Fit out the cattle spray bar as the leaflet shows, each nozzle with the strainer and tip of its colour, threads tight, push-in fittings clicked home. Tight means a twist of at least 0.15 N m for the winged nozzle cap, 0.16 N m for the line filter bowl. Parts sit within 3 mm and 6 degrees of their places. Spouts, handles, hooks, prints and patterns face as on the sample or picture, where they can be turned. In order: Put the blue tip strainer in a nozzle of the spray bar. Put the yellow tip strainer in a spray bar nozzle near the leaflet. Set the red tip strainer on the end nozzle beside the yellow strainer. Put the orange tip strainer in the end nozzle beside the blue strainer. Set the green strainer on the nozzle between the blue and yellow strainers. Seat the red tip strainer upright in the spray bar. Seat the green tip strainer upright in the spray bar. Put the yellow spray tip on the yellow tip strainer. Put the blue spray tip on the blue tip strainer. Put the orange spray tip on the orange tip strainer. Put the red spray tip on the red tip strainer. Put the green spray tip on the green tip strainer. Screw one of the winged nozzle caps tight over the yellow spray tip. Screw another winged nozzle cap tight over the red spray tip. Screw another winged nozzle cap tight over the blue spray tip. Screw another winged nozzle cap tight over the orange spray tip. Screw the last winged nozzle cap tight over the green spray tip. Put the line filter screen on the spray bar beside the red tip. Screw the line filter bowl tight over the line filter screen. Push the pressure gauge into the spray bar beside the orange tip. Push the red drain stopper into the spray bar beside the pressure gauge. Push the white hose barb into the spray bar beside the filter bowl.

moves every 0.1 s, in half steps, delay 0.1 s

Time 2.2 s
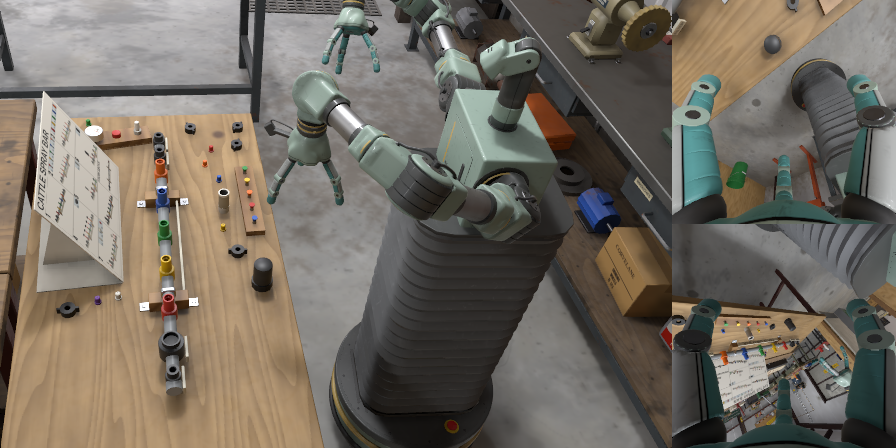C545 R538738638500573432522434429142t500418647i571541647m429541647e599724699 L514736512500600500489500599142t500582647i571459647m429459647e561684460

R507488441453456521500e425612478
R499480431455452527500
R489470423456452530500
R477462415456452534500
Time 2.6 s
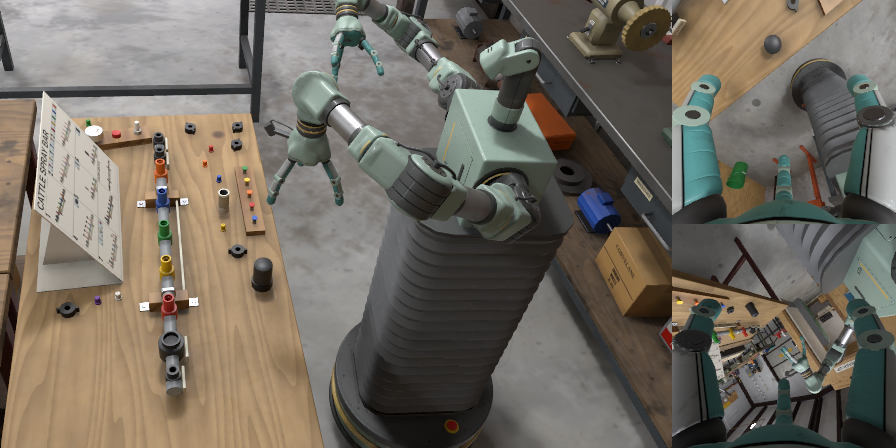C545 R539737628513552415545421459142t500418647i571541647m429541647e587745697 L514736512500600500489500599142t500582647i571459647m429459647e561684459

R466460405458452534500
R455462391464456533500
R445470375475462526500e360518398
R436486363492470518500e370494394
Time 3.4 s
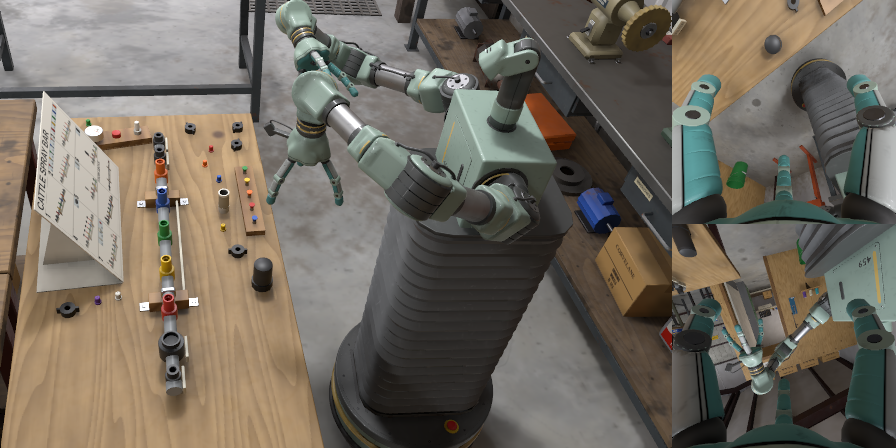C545 R523730588543537417572431507142t500418647i571541647m429541647e544754665 L513736512500600500489500599142t500582647i571459647m429459647e561684460

R451562392544502503500e441450419
R456564403546504506500e447446420
R458564413547504510500e453440420
R461562425550506511500e460436423
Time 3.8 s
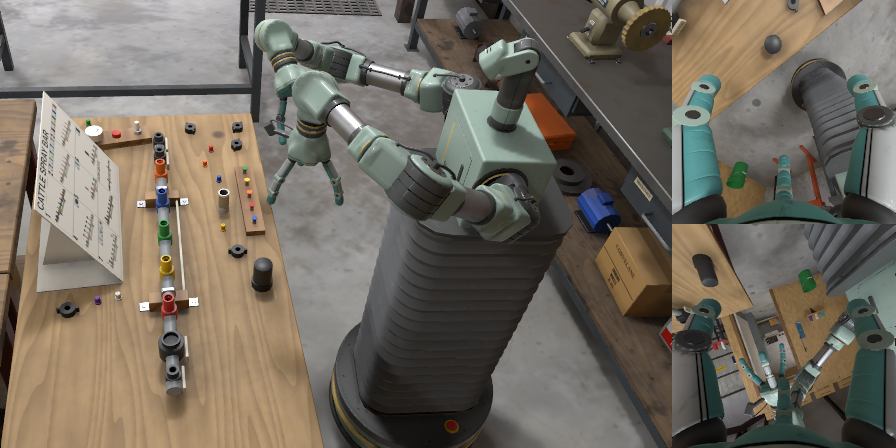C545 R513742569543556430573432491142t500418647i571541647m429541647e532745651 L514736512500600500489500599142t500582647i571459647m429459647e561684460

R462556439549506516500e467436427
R462552451547508518500e474438430
R463546463546508521500e479434433
R461540474544508521500
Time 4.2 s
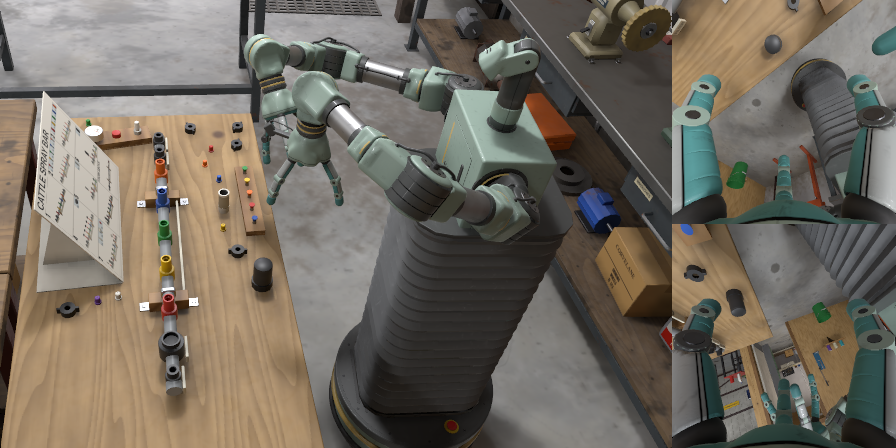C545 R506753557536578449577444470142t500418647i571541647m429541647e526734638 L514736511500600500489500599142t500582647i571459647m429459647e561684460

R462534484542506523500
R461526492540506522500
R461518499538508522500e496448444
R462512504534508523500e500450453
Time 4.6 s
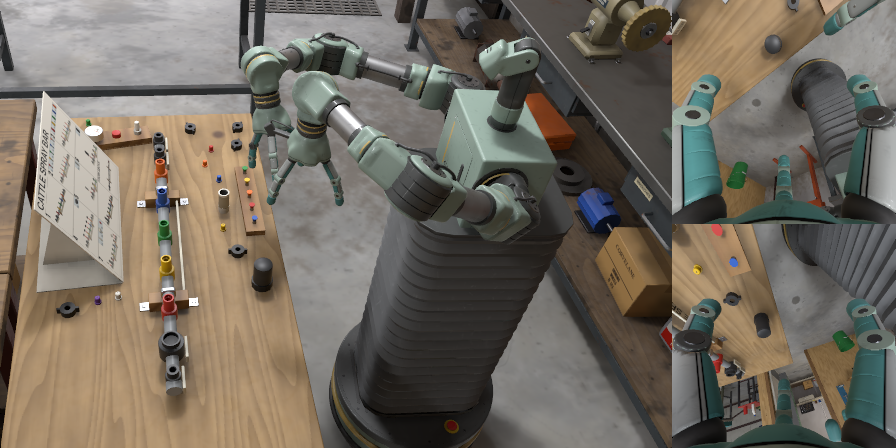C545 R498760554523592470582465455142t500418647i571541647m429541647e524724627 L514736511500600500489500599142t500582647i571459647m429459647e561684459

R465506508530506522500e501454457
R470502511527506521500e501462461
R472498510524506517500e505468466
R476498510520506516500
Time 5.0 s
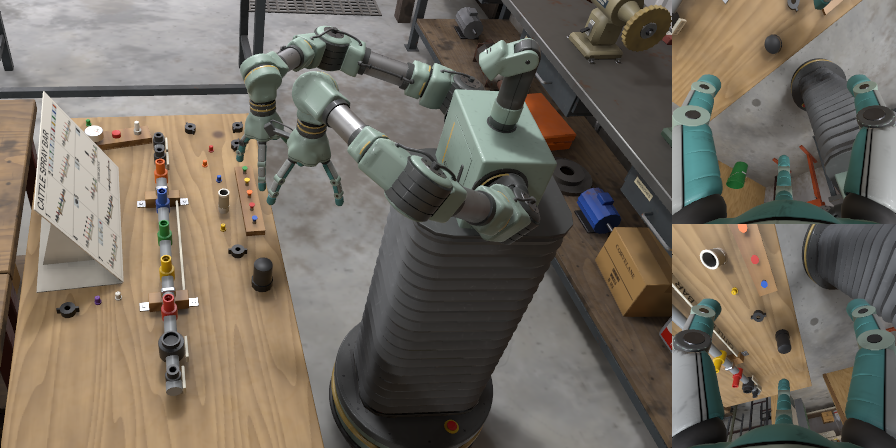C545 R491763556510599488583485446142t500418647i571541647m429541647e524715620 L514736511500600500489500599142t500582647i571459647m429459647e561684460

R479494509515504513500
R487494507512502510500
R493496506508502506500
R497496505
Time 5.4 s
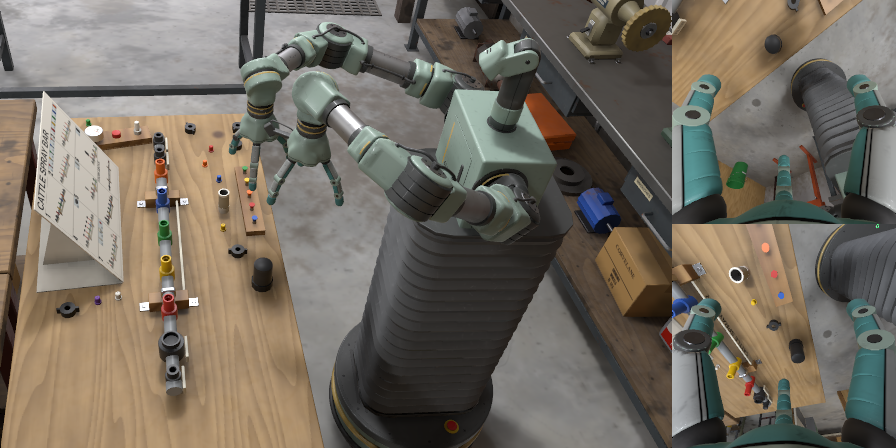C545 R486762557502600498582498443142t500418647i571541647m429541647e525711616 L514736511500600500489500599142t500582647i571459647m429459647e561684460

hold
hold
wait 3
R505498503
R507496503
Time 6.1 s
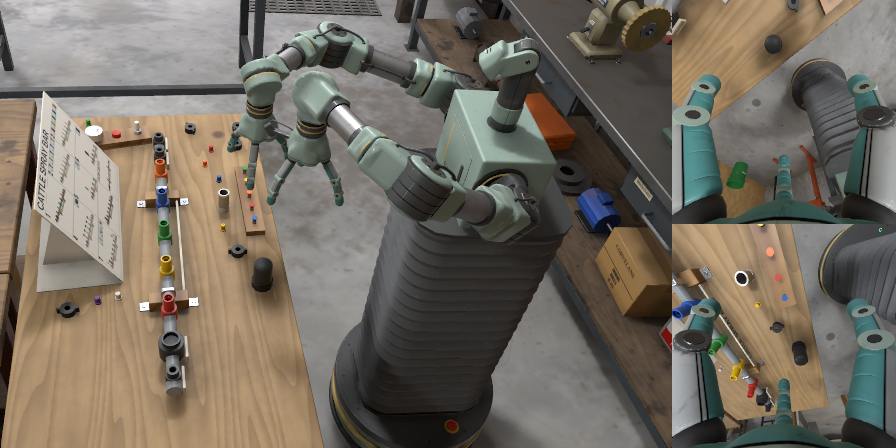C545 R485762558500600500582500442142t500418647i571541647m429541647e525710616 L514736511500600500489500599142t500582647i571459647m429459647e561684460

hold
hold
hold
R504512501t500503500i497498500m503498500
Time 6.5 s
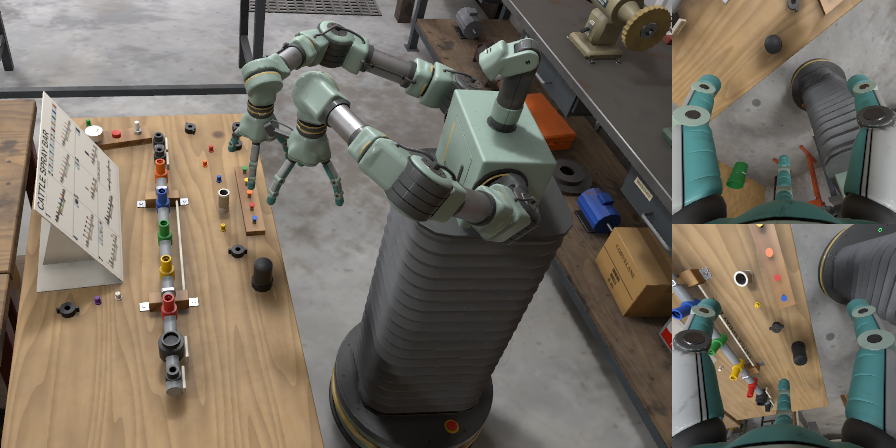C545 R486762558500600500582500442142t500418647i571541647m429541647e525710616 L514736511500600500489500599142t500582647i571459647m429459647e561684460

R502530502t500512500i490494500m510494500
R502560502i490494500m510494500
R502584502t500510499i491495499m509495499
R502604502t500507499i491495499m509495499
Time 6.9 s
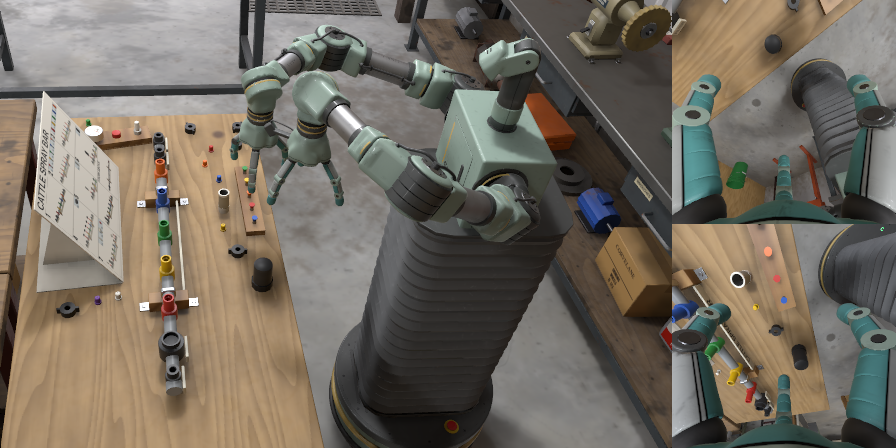C545 R486769558500600500582500442125t500429647i561535647m439535647e524713617 L514736511500600500489500599142t500582647i571459647m429459647e561684460

R502612502t500506500i490495500m510495500
R504614501t500506500i489494500m511494500
R504612501t500506500i489494500m511494500
R504600501t500507500i490494500m510494500
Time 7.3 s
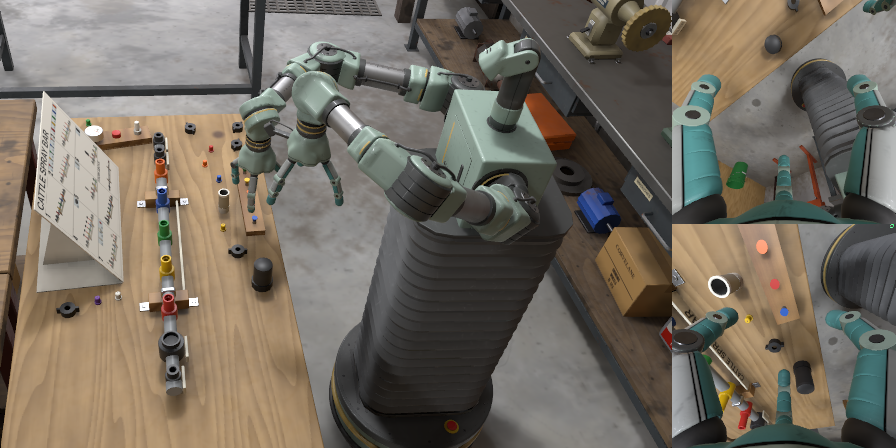C545 R486789558500600500582500442102t500437646i550529647m450529647e523726618 L514736511500600500489500599142t500582647i571459647m429459647e561684460

R502584502500500502500t500508500i490494500m510494500
R502560502t500509500i490494500m510494500
R502538500t500509500i490494500m510494500
R502516500t500509500i490494500m510494500
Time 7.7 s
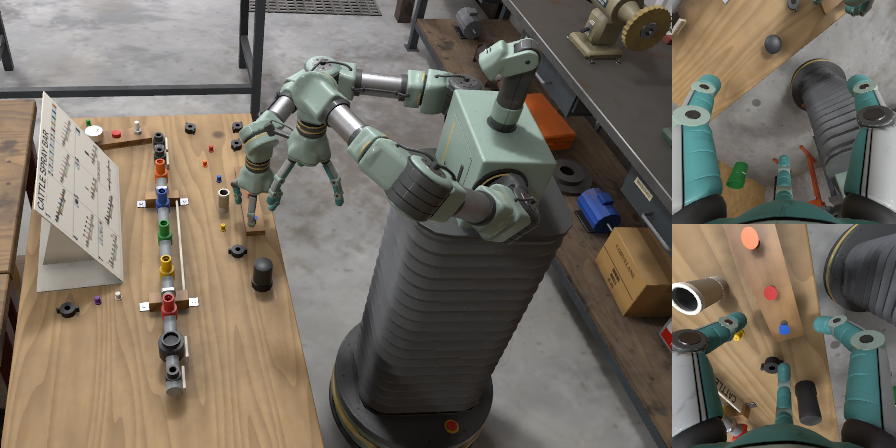C545 R486803558500600500582500443078t500447646i538522647m462522647e522736618 L514736511500600500489500599142t500582647i571459647m429459647e561684459

Rt500511500i490494500m510494500
Rt500512500i490494500m510494500
Rt500512500i490494500m510494500
Rt500512500i491495500m509495500
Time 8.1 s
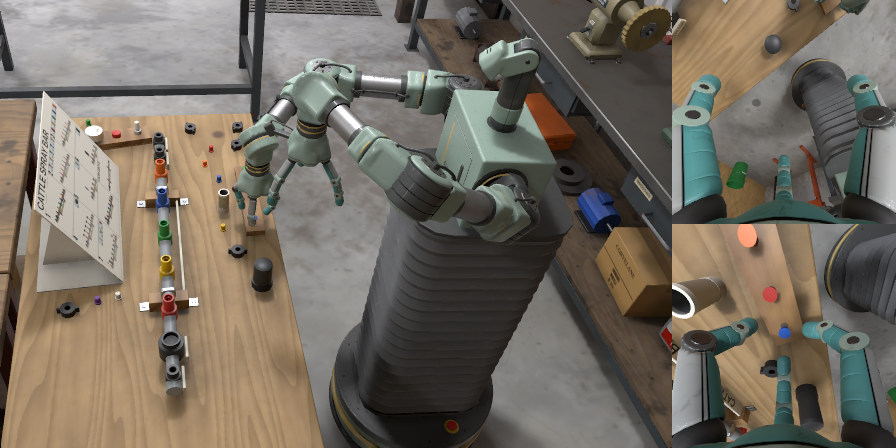C545 R486805558500600500582500442051t500460646i526515647m474515647e522738618 L514736511500600500489500599142t500582647i571459647m429459647e561684459

Rt500512500i495497500m505497500
Rt500512500i496498500m504498500
Rt500503499i494496498m506496498
Rt500514494i479488489m521488489
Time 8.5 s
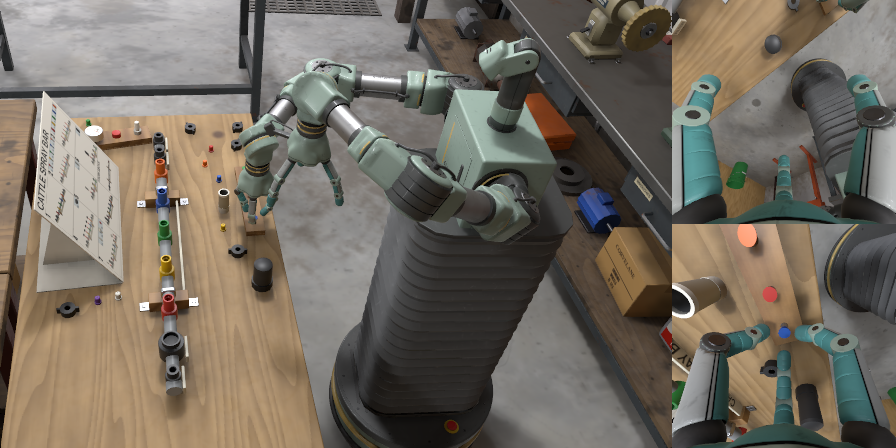C545 R486805558500600500582500442031t500475647i519511647m481511647e522738618 L514736511500600500489500599142t500582647i571459647m429459647e561684459

Rt500502500i497498499m503498499
Rt500512496i489494494m511494494
Rt500496503i511506505m489506505
Rt500497502
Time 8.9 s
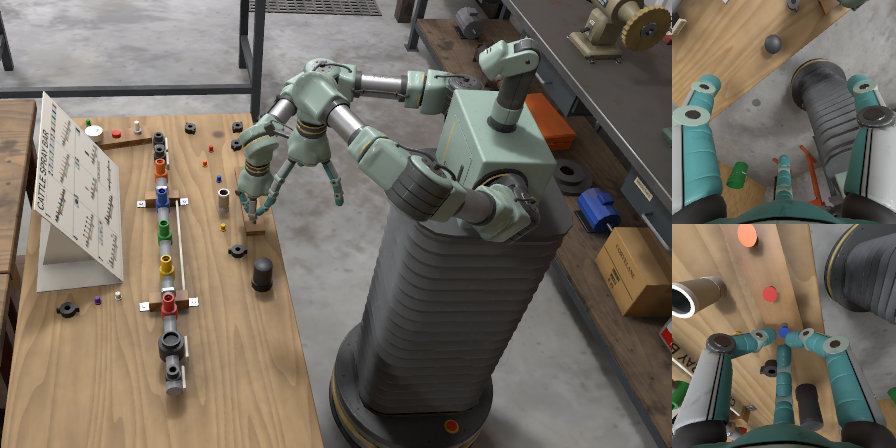C545 R486805558500600500582500442007t500483644i508505642m492505642e522738618 L514736511500600500489500599142t500582647i571459647m429459647e561684459

R504500501t500495503
R504512501i505503502m495503502
R505524503t500503501i500500501m500500501
R503532503t500502499i497498499m503498499
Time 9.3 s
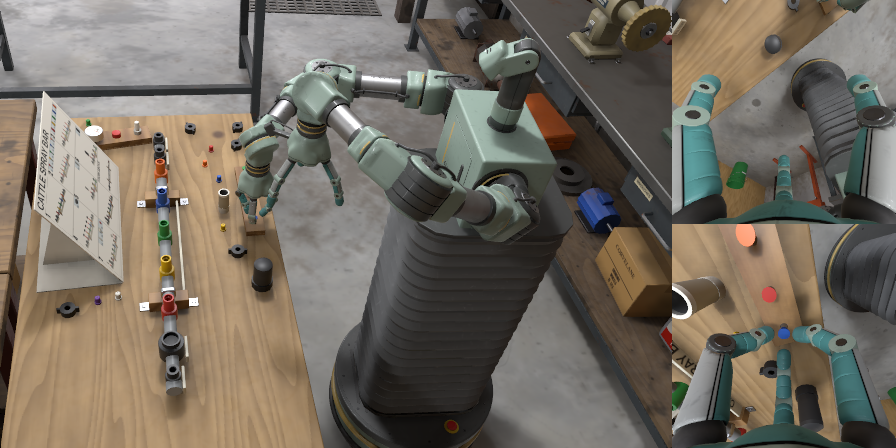C545 R486806558500600500582500442026t500479646i518510646m482510646e522738618 L514736511500600500489500599142t500582647i571459647m429459647e561684460

R502532502t500502500i498499500m502499500
R502522502t500503499i496498499m504498499
Rt500499501i501501501m499501501
Rt500503499i496498499m504498499
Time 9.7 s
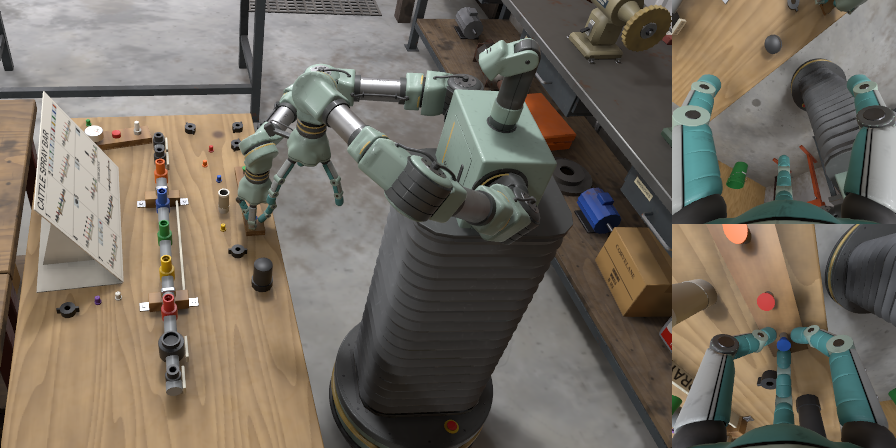C545 R486811558500600500582500442019t500482646i515508646m485508646e523742618 L514736511500600500489500599142t500582647i571459647m429459647e561684460

Rt500503501i498499501m502499501
Rt500504501i497498501m503498501
Rt500504501i497498501m503498501
Rt500505500i496498500m504498500
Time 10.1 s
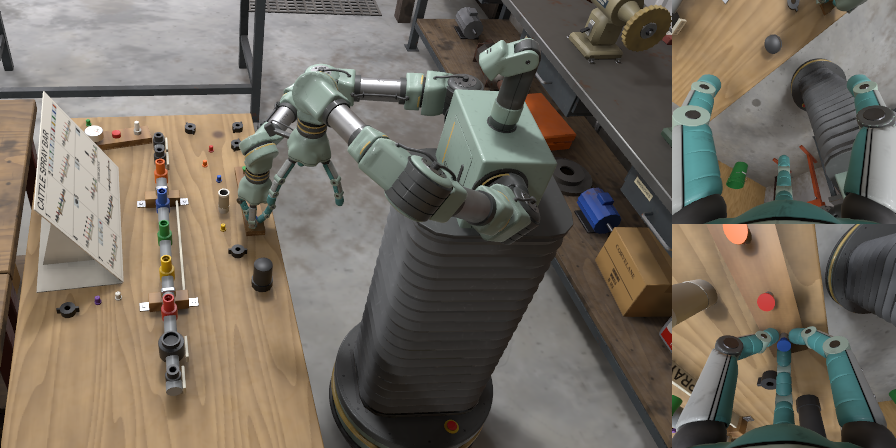C545 R486811558500600500582500442014t500485647i513507647m487507647e523742618 L514736511500600500489500599142t500582647i571459647m429459647e561684460

Rt500506500i495497500m505497500
Rt500504500i495497500m505497500
Rt500500499i500499499m505497499
Rt500504497i495497497m504498497
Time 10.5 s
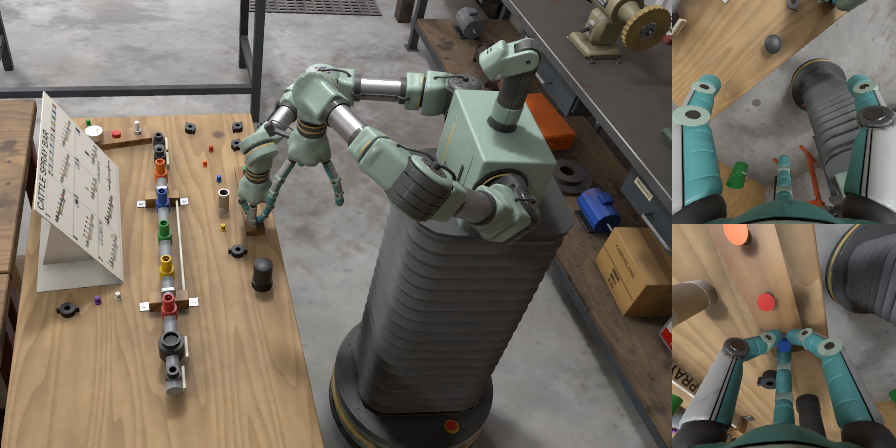C545 R486811558500600500582500442007t500489648i510506648m491505648e523742618 L514736511500600500489500599142t500582647i571459647m429459647e561684460

R502502500t500508496i491495495m508496495
Rt500512495i487493493m510494493
R502498502
R502486502t500510495m511494493
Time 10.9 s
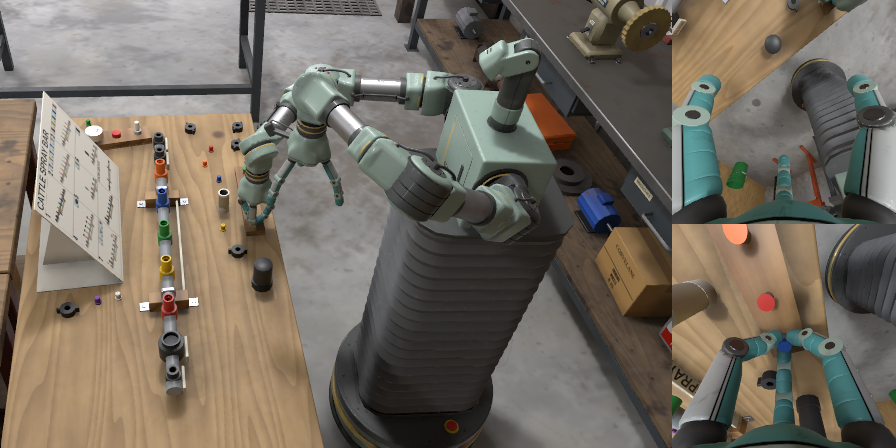C545 R486811558500600500582500442005t500490647i510506647m492505647e523742618 L514736511500600500489500599142t500582647i571459647m429459647e561684460

R504470499
R502440500
R502414500
R502394502
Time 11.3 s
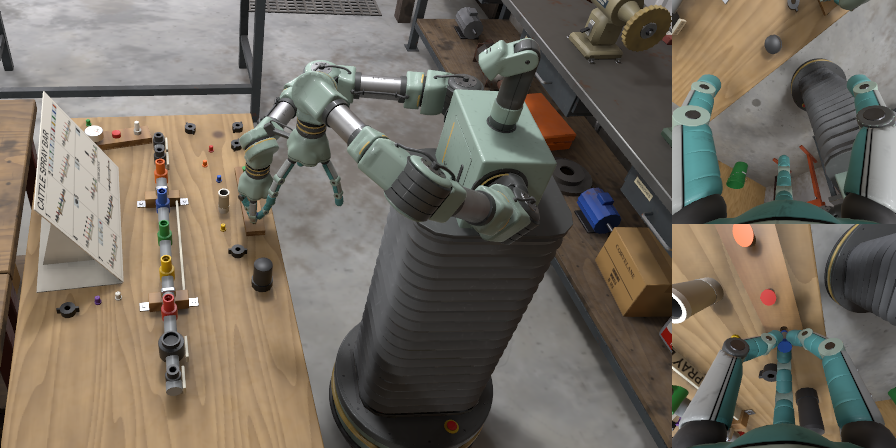C545 R486805558500600500582500443005t500490647i509506647m492505646e522739618 L513736511500600500489500599142t500582647i571459647m429459647e561684460

R504386501
R502392502
R502406502
R502432502
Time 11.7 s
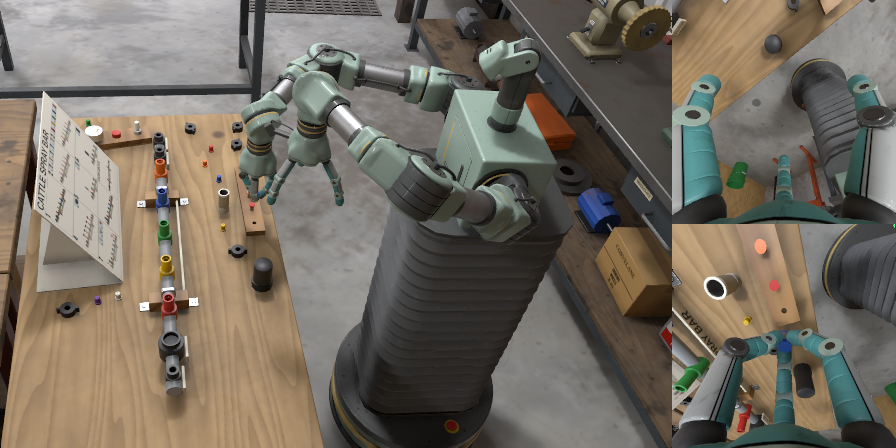C545 R486787558499600500582500442005t500490647i509506647m492505646e523727619 L514736511500600500489500599142t500582647i571459647m429459647e561684459

R504456501
R502476502
hold
hold
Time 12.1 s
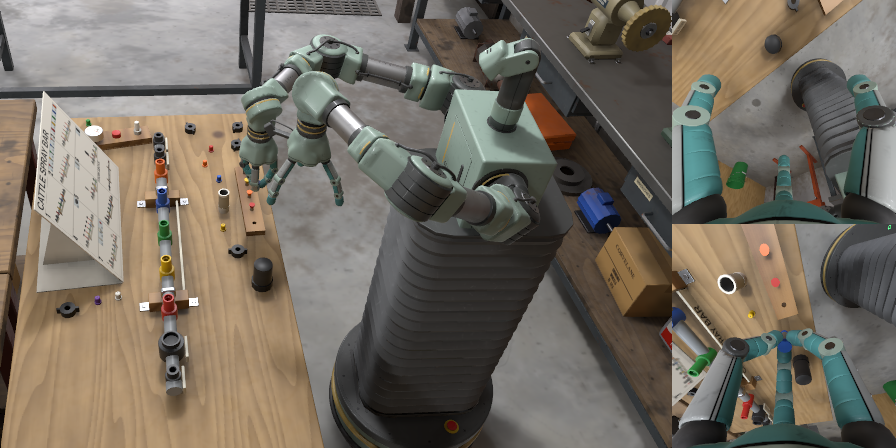C545 R486779558500600500582500442005t500490647i509506647m492505646e523721618 L514736511500600500489500599142t500582647i571459647m429459647e561684460

hold
Ri489492493
B505503505
B513508512
R499500496 B523514521
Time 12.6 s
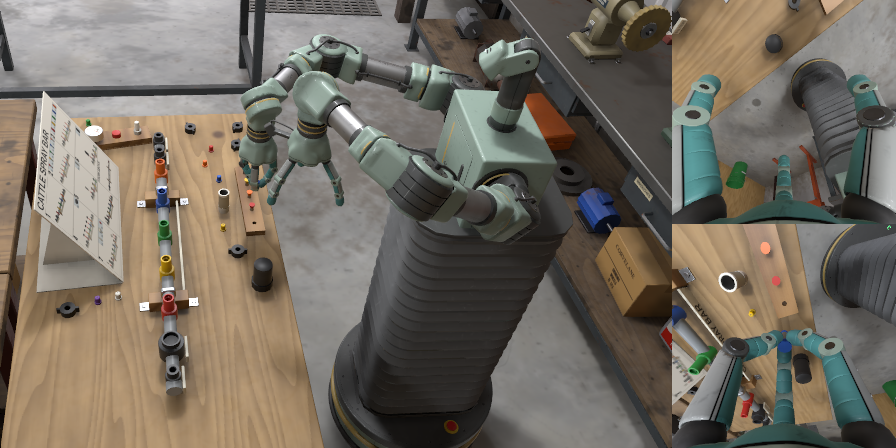C545 R485779557499600500582500443005t500490647i510506647m492505646e522721617 L514736510500600500488500599142t500582647i571459647m429459647e561684459

B531519529
B537523536
R500500492502500500500 B542526540
R506496499 B545528543
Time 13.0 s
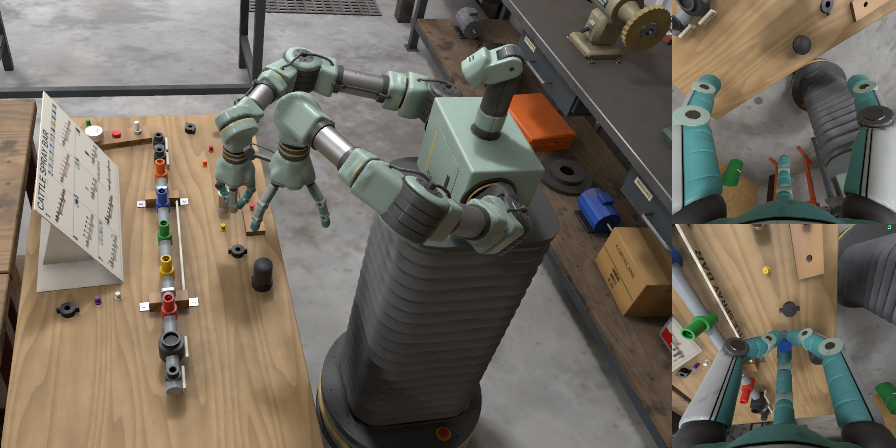C545 R473780533500600500587500451005t500490647i510506647m492505646e507721599 L504737489500600500479500598142t500582647i571459647m429459647e558685445

B545529543
B543528542
B539525538
B534521533
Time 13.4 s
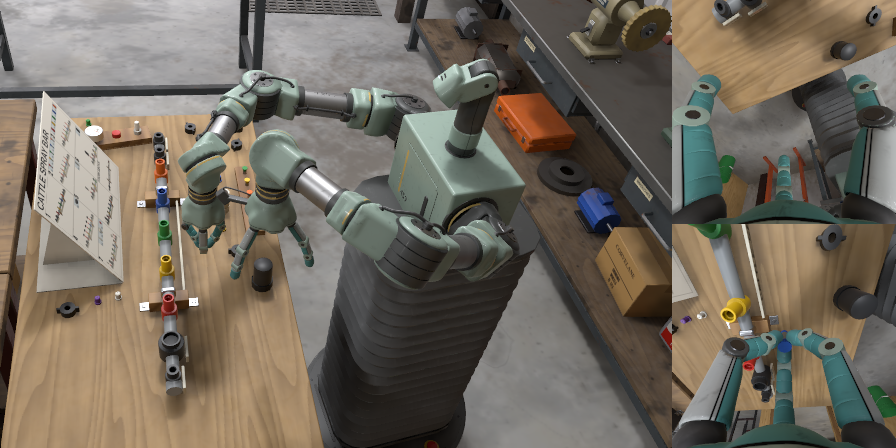C545 R460779499500600500593500462005t500490647i510506647m492505646e485721570 L497736459500600500467500594142t500582647i571459647m429459647e556684422

B527517526
B519511518
B509505509
hold
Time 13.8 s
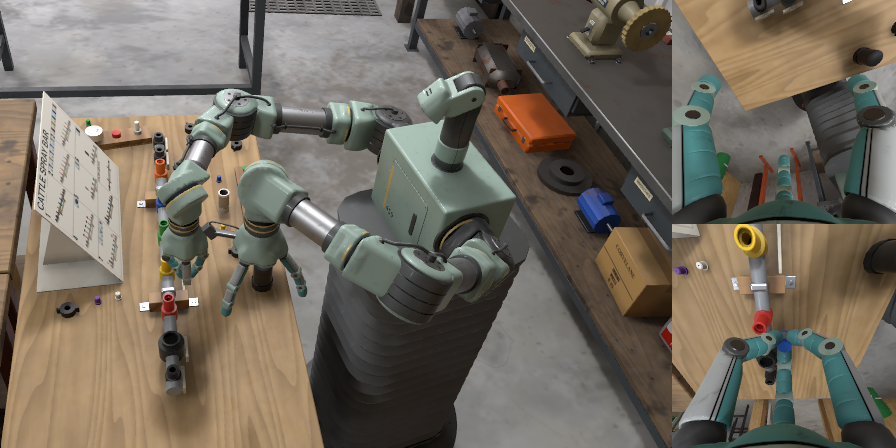C545 R455779479500600501595500469005t500490647i510506647m492505646e474721550 L495737442500600501460500592142t500582647i571459647m429459647e556684408

hold
hold
hold
hold
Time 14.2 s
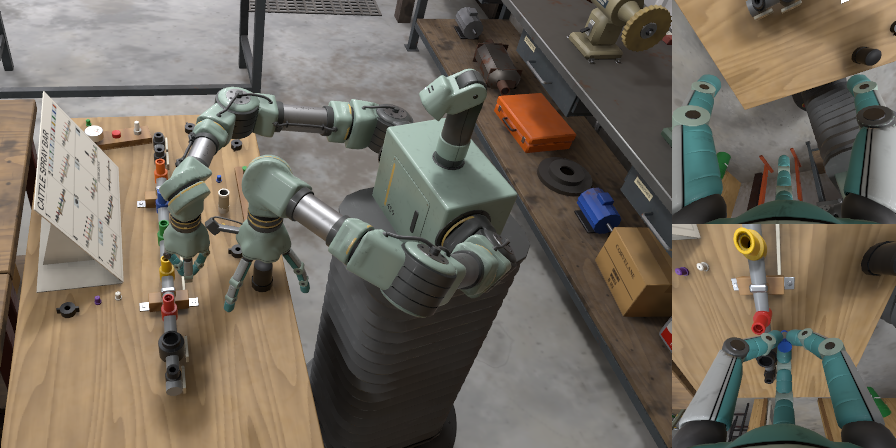C545 R456779481499600500595501469005t500490647i510506647m492505646e473721549 L496736444500600500461500592142t500582647i571459647m429459647e556684408

hold
hold
hold
hold
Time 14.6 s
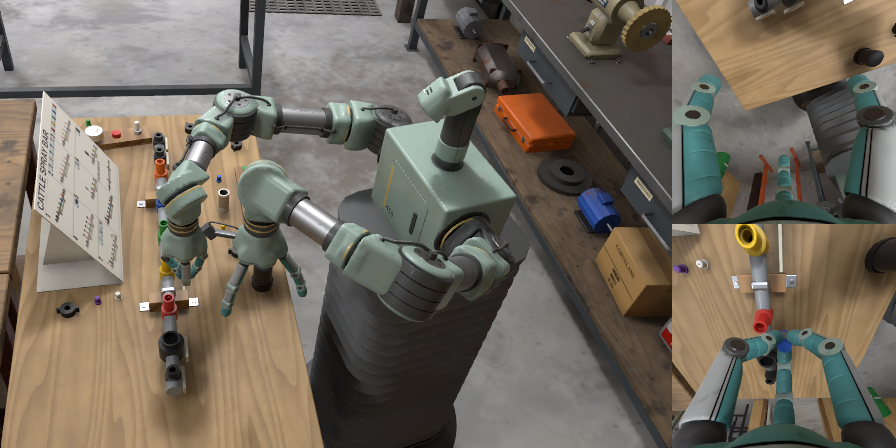C545 R455779479500600501595500469005t500490647i510506647m492505646e473721548 L495737443500600500460500592142t500582647i571459647m429459647e556684407

hold
hold
R497488513
R491482533
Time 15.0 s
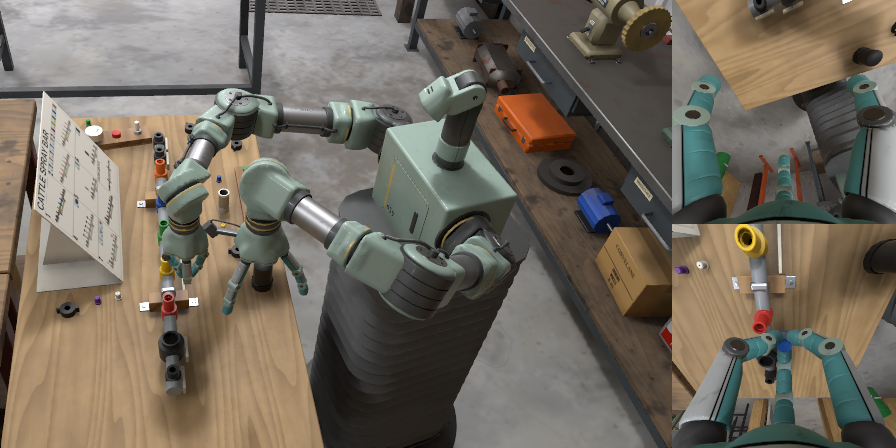C545 R455779480500600500595500469005t500490647i510506647m492505646e473721548 L495736443500600500460500592142t500582647i571459647m429459647e556684407

R478480568
R467488600
R458494622
R455496629t501509496i489491493m510493494
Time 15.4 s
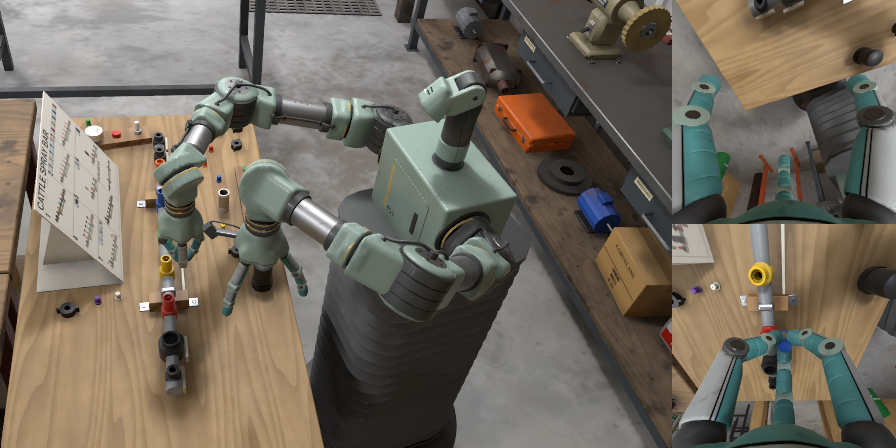C545 R451777492500600500595501469005t500490647i510506647m492505646e472719557 L495736443500600500460500592142t500582647i571459647m429459647e556684407

R455498629
R455498627
R455498627
R455496627
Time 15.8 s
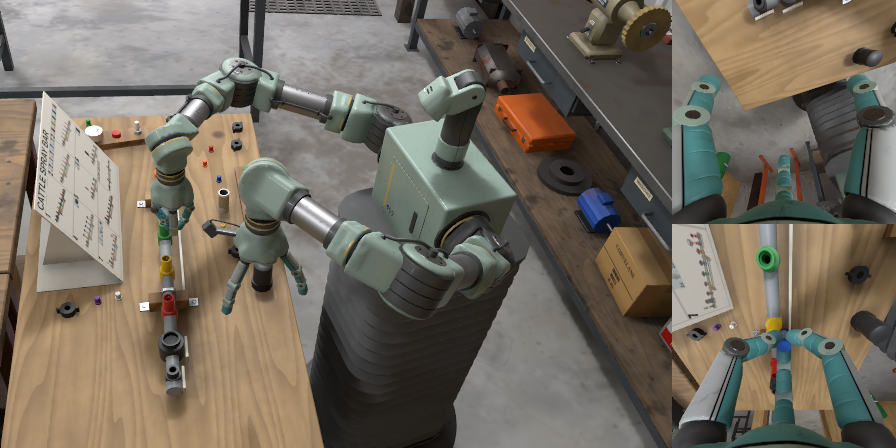C545 R442777515500600500595500469005t500490647i510505647m492505646e473719576 L495736444500600500460500592142t500582647i571459647m429459647e556684407

R457498627
R457498627
R457506627
R458512624
